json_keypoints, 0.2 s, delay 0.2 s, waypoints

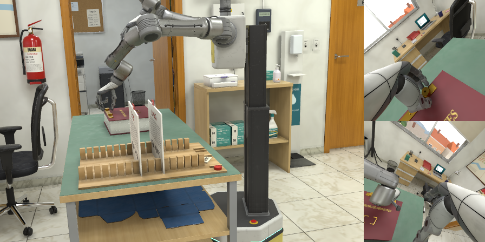R 557 78 1283, 0 0 -100, 100 0 0, 104, tips 9 -10 133, 25 112 135, 7 113 135, -11 113 131. L 704 209 946, -1 -1 -100, -100 -5 1, 30, tips 15 -27 134, 26 -74 136, 7 -74 136, -11 -43 71. Base. Camera 210 2231 1333, 5 -97 -23, -100 -4 -3
{"right": {"points": [557.0, 78.0, 1403.4, 494.9, 77.6, 1283.5, 618.6, 77.6, 1283.3], "thumb": [8.8, -10.0, 133.1], "index": [24.9, 112.2, 134.9], "middle": [6.5, 112.7, 135.3], "ring": [-11.4, 113.1, 131.3]}, "left": {"points": [705.2, 209.8, 1066.1, 678.7, 207.7, 946.4, 729.2, 210.0, 945.8], "thumb": [14.7, -27.2, 134.0], "index": [26.1, -73.7, 135.7], "middle": [7.3, -74.0, 135.6], "ring": [-10.7, -43.4, 70.9]}, "base": [0.0, 0.0, 0.000]}

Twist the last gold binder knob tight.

{"right": {"points": [557.2, 75.9, 1403.4, 495.2, 75.8, 1283.4, 618.9, 75.8, 1283.3]}, "left": {"points": [705.3, 208.7, 1067.4, 691.7, 186.8, 947.5, 719.1, 229.3, 947.4], "thumb": [14.6, -26.8, 134.0], "index": [26.1, -72.9, 135.6], "middle": [7.3, -74.1, 135.6], "ring": [-10.7, -43.4, 71.0]}, "base": [0.0, -0.1, 0.000]}
